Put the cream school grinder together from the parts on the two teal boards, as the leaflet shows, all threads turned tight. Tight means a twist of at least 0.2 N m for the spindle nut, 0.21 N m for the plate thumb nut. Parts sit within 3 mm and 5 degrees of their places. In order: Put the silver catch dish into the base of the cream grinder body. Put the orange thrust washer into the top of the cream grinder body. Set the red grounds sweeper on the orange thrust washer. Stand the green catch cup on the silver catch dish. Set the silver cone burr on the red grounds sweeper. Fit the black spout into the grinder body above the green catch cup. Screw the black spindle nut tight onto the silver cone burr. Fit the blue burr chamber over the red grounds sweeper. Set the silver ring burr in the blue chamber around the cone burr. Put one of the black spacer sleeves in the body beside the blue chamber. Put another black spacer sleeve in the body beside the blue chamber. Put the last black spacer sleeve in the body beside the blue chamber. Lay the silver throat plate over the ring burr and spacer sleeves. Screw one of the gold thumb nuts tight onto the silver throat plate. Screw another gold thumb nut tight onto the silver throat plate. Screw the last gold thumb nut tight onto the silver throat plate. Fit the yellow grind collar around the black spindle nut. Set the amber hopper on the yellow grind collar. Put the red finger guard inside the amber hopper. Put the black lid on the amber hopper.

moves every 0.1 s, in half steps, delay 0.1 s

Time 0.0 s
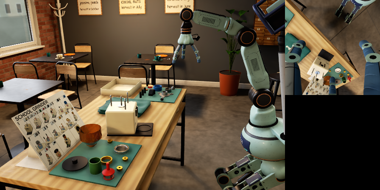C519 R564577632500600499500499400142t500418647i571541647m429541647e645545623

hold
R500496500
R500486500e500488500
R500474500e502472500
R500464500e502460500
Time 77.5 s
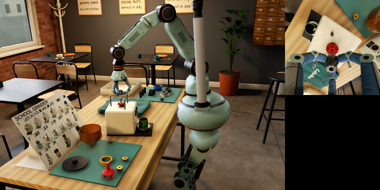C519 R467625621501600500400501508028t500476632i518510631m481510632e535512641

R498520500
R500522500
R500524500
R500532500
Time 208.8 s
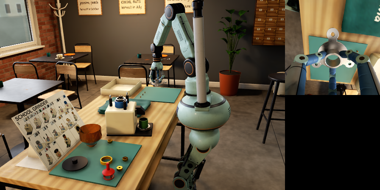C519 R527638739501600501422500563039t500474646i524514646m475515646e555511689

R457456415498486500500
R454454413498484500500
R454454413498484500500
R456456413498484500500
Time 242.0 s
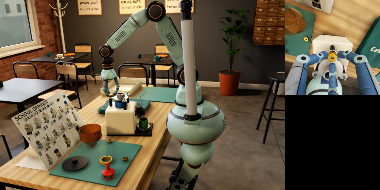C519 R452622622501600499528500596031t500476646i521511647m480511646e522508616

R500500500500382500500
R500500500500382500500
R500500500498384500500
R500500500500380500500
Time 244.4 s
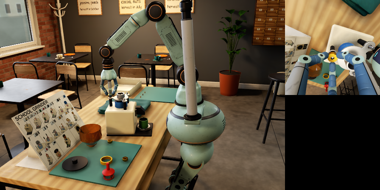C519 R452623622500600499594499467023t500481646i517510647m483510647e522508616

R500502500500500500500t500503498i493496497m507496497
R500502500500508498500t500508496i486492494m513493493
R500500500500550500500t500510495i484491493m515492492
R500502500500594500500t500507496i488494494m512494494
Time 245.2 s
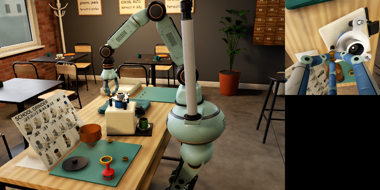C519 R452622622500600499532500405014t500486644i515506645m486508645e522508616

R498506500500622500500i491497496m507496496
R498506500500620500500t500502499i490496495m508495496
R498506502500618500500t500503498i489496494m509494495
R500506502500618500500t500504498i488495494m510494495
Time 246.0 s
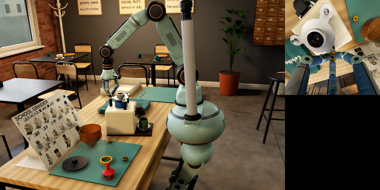C519 R452622622500600501401500490014t500486644i515506645m487508645e522508615

R500506500500618500500
R500506500500620500500
R502506500498622500500
R502506500498620500500
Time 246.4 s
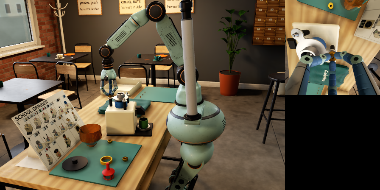C519 R452622622501600500430500571014t500486644i515505645m487508645e522508616

R500506500500618500500
R500506498500618498500
R500506498500620500500
R500506498500622500500
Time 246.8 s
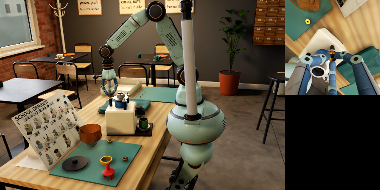C519 R452622622501600499499501600014t500486644i515505645m487508645e522508616

R500506498500618500500
R500506498500620500500
R498506498500620500500
R498506498500612500500m512493493
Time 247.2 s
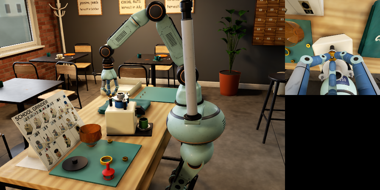C519 R452622622500600499585500553014t500486644i515505645m487508645e522508616

R498506500500570500500t500503499i490497495m508495496
Rt500496501i499503499m499500499
Rt500491502i505506501m493504501
Rt500489503i507507502m492505502
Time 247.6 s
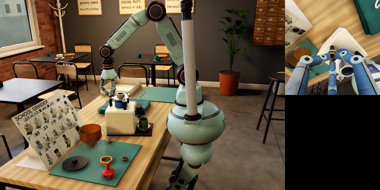C519 R452622622500600499599500515014t500486644i515505645m487508645e522508616

Rt500488504i508507502m491505503
R500502498500494500500t500495502
R500496500500452500500t500499500i501501500m499501500
R500494500500406500500t500502500
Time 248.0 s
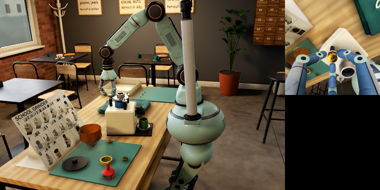C519 R452623622501600499598500522035t500474647i522513647m478513647e522508616

R500496500500386500500m501499500
R500498500498382500500t500501500
R500500500498382500500
R500500500500382500500
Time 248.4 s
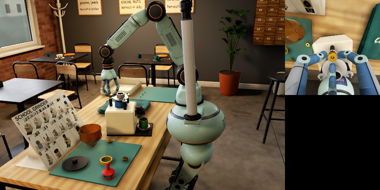C519 R452622622501600499558500581033t500476647i521513647m479512647e522508616

R500500500500382500500
R500500500500384500500
R500502500500384500500
R500500500500382500500
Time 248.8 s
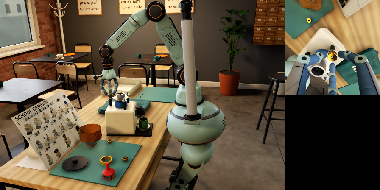C519 R452622622501600500473501596033t500476647i521513647m479512647e522508616

R500500500500382500500
R500500500500382500500
R500500500500382500500
R500500500500382500500
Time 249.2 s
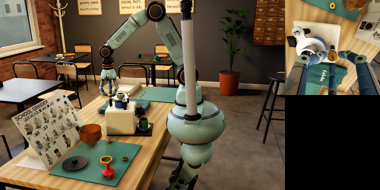C519 R452622622500600500404500529033t500476647i521513647m479512647e522508616

R500500500500382500500
R500500500500382500500
R500500500500382500500
R500500500500384500500
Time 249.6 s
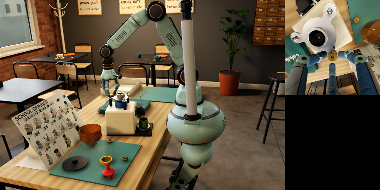C519 R452622622500600500418500443033t500476647i521513647m479512647e522508616

R500502500500384500500
R500502500500382500500
R500500500502382500500
R500500500502382500500
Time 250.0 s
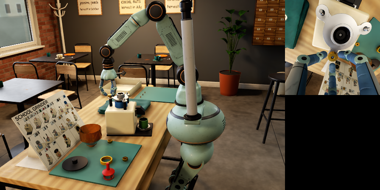C519 R452622622500600499481499402033t500476647i521513647m479512647e522508616

R500500500500382500500
R500500500500384500500
R500500500500382500500
R500500500500390500500t500506500i496497500m505497500
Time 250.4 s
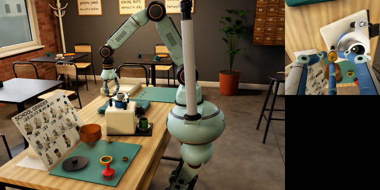C519 R452622622500600500565500424033t500476647i521513647m479512647e522508616

R500502500500430500500
Rt500506500i496497500m505497500
R500502500t500504500i496498500m504498500
R500502500500500500500t500502499i498499499m504498498
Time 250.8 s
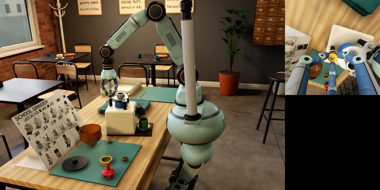C519 R452623622500600499594500467023t500481647i518510647m482510647e522508616

Rt500505497i494497497m508496496
Rt500506497i493497497
R500502500500508500500i494497497
R502500500500546500500
R502502500500588500500t500504498
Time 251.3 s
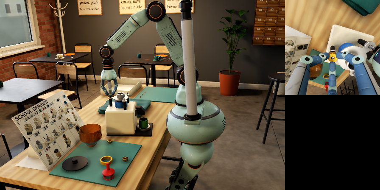C519 R451623622500600499594500465020t500483646i517509646m484509647e522508616

R500502500500606500500m506496497
R500502500500610500500
R500502500500612500500
R500504500500612500500
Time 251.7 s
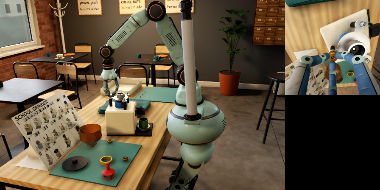C519 R452622622500600500547500412017t500484645i516508645m486508646e522508616

R500504500500610500500t500503499m505497498
R500504500500610500500t500503499i494498498m505496497
R500504500500612500500t500504499i493498498m506496497
R500504500500612500500i492497497m507495496
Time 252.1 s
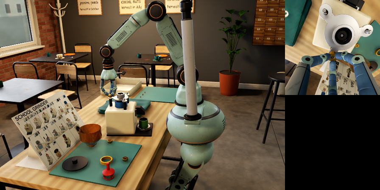C519 R452622622499600500466500406014t500486644i515507645m487508645e522508615

R500506500498612500500t500504498i491497496m509494495
R500506500498610500500t500505498i490496496m510494495
R500506500500612500500t500506497i489495494m511493494
R500506500500610500500t500507497i488495494m512493494
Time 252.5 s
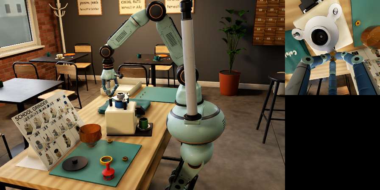C519 R452622622500600500407500462014t500487644i515507645m487508645e522508615

R500506500500612500500t500508496i487494493m513492492
R498506500500604500500
R498506500500566500500t500504498i490497495m508494495
Rt500496500i498502499m498500499
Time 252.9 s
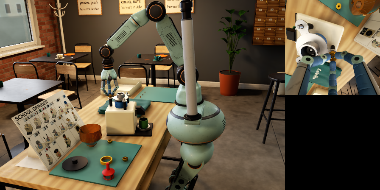C519 R452622622501600500409500541014t500487644i516506645m488508645e522508615

Rt500490502i504506501m492503501
R500504498500502500500t500489503i505507502m490504502
R500504498t500488504i506507503
Rt500491502i503503501m496502501
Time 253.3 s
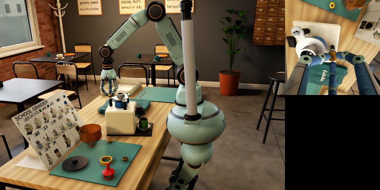C519 R452623622501600500414501550027t500478646i519511646m481511646e521508616

Rt500498500
R500500500500494500500t500501499
R500498500500464500500t500503500
R500496500500436500500t500502500
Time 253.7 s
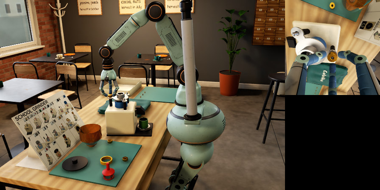C519 R452623622501600500411501545033t500474647i521512646m479512647e521508615

R500504500500452500500
R500514500
R500512500
hold
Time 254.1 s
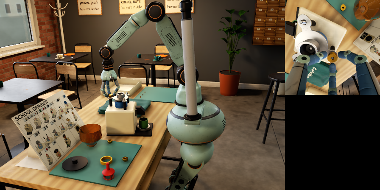C519 R452624622501600500402500520032t500476647i521512646m479512646e521509616

hold
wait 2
Rt500505500i496497500m504497500
hold
Rt500505500
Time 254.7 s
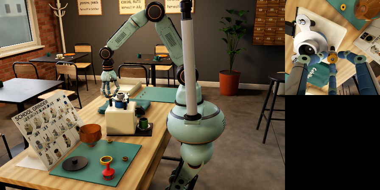C519 R452624622501600500402500520026t500479647i519511647m481511647e521508616

Rt500501500i496498500m504498500
Rt500511495i487493494m512493494
Rt500520489i476486484m524486484
R500500500500510500500t500525486i471483479m529484479
R500500500500530500500t500522487i473485481m527485481
R500498500500544500500t500523487
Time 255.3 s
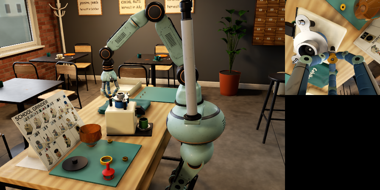C519 R452625622501600500403501523021t500482646i517508646m484509646e521509616

R498498500500550500500i470487480m526483481
R498498500500550500500t500523487i468487479m526481480
R498498498500550500500
R498498498500550500500i467489479m525481481
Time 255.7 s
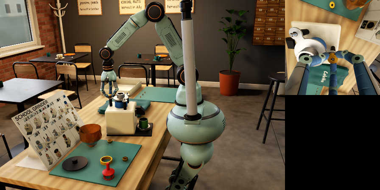C519 R452625622501600500419501559020t500482646i519506646m486511645e520509616

R498498498500550502500
R498498500500550502500i467491479m523479481
R498498500500552500500
R496498499500540500500i466491479m521477481
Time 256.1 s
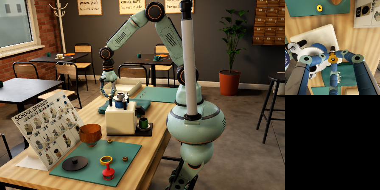C519 R452625622501600500446501584021t500482646i519506646m488513645e520509616

R498498500500520500500
Ri468494480m521473480
hold
Rt501523487i468495481m520472480
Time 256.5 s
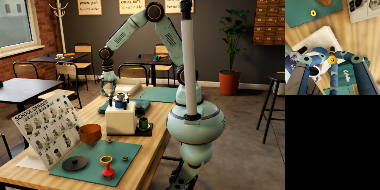C519 R452625622501600500458501591020t500482646i517505645m487514645e520509616

R500498502500508500500
R500498502500520500500t501523487i468496481m519471480
R502498502500528500500
R502498502500530500500t501523487i468497481m518469479
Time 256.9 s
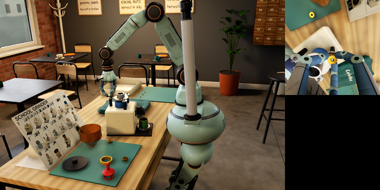C519 R451625622501600499469501595020t500482646i516505645m488514645e520509616

R502498502500532500500
R502498500500532500500t501523487i468498481m518468479
R502498500500532500500
R502498500500534500500t501523487i468499482m517466479
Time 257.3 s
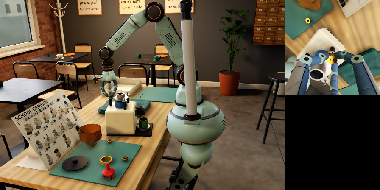C519 R451625622501600499487501599019t500482646i516505645m488514645e520509616

R502498500500526500500t501524487i468500482m517465478
R502498500502514500500t501524487
Rt501524486i468500482m517464477
Rt501524486i469500482
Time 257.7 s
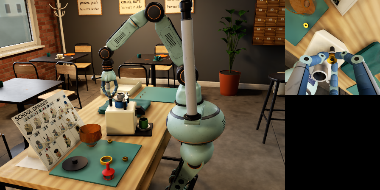C519 R451625622501600500501500600020t500481646i515506645m488514645e520509616

Rt501524487i469500483m516465478
Rt501513494i483499492m512481490
Rt500501500i500499500m501500500
Rt500498500i502501500m498501500
Rt500497500i502502500m496501500
hold
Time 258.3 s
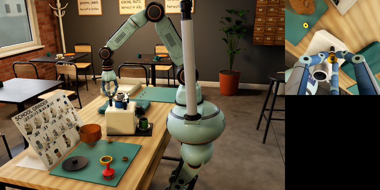C519 R452624622501600500502500600025t500479646i519507645m486516646e520509616

hold
hold
hold
R500492500
R500476500
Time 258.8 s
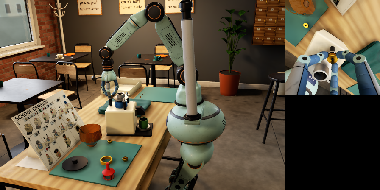C519 R452624622501600500502500600027t500478646i519508645m484516646e521509616

R501460496t500495500i504504500m494500500
R505446489500496500500i505505501m493499501
R510448466500488500500t500495500m493499501
R517460433498476500500m496499501
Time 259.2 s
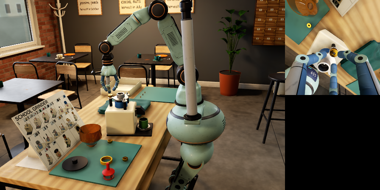C519 R452615620501600500500500600035t500474646i522512646m479515646e525506615

R525486410498460500500
R529514399500442500500
R527534402500430500500
R526546404500424498500
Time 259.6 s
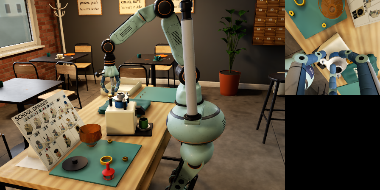C519 R458615598501600500459500591039t500472646i523513646m477515647e530504609

R526552406498424498500m499499500
R526556408498424500500
R526558408498424500500
R526560408498424500500
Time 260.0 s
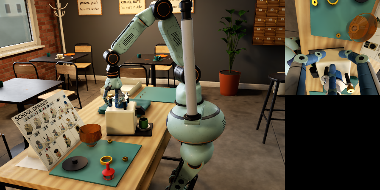C519 R464627577501600501415500553039t500472646i523513646m476514647e525507601

R525560410498424500500
R525558412498424498500
R525560410498422498500
R523560412498424500500
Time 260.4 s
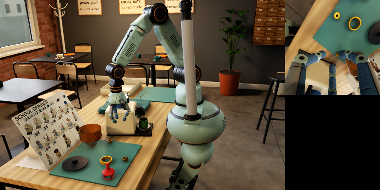C519 R470640557501600501400501496039t500472646i524513646m476514647e518512589

R523564412498426500500
R525570416498430500500
R521572427498444500500
R518576437498460500500
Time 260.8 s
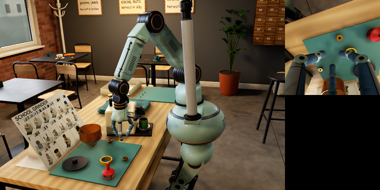C519 R475656539501600501415501447039t500472646i524513646m476514647e512522574

R512568454498476500500
R507552475498488500500
R503532492
hold
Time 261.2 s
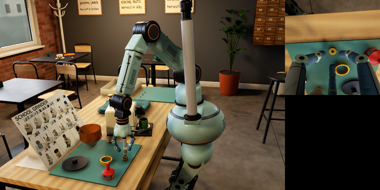C519 R477668532500600501422501438039t500472646i524513646m476514647e507530566

R500502502500500500500
R500500500
hold
R500504500
R500514500
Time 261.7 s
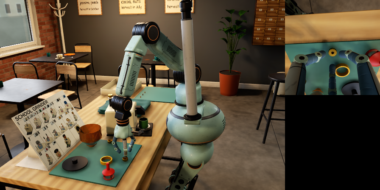C519 R477668532501600501422501438039t500472646i524513646m476514647e507530566

R500524500
R500532500
R500532500
R498524498
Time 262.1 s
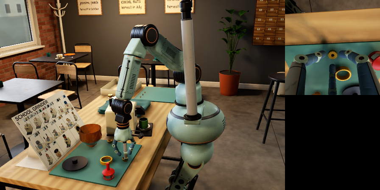C519 R477674532501600501422501438039t500472646i524513646m476514647e505535564

R500514500
hold
hold
Rt500504500i496498500m505498500
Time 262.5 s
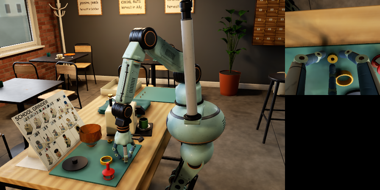C519 R477676532501600501422501438039t500472646i524513646m476514647e504536563

hold
Rt500504500m505498500
Rt500504500i496498500m505497500
Rt500504500i496498500m504497500
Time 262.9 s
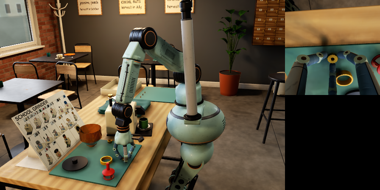C519 R477676532500600501422501438030t500476646i520511646m480512647e504536563

Rt500504500m504497500
Rt500504500i496498500
Rt500503499i496498499m505497498
Rt500508496i489494494m513493493
Rt500514493i482490489m520489488
Rt500515492i480489488m521488487
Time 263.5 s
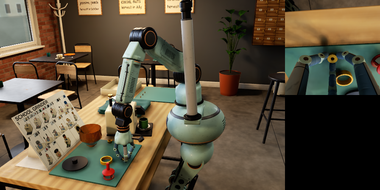C519 R477676532500600501422501438022t500480646i517509646m484510647e504536563

Ri482490489m520488488
Ri482490490
hold
hold
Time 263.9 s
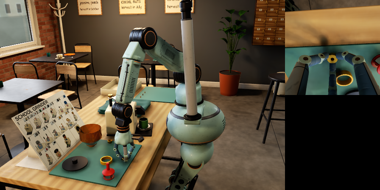C519 R477676532500600501422501438021t500481646i516509645m484510646e504536563

R500486500
R500468500
R500446502500494500500
R499430508500484500500
